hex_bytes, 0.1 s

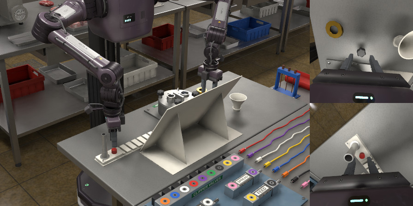R -146 938 1388, 1 100 0, -21 0 98, 35. L 267 944 1818, 0 100 0, 70 0 -71, 50. Base. Camera 1013, 1 49 87, 100 -1 0

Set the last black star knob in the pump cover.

7F98037FF800800800AD68008008008008008008A8800800800
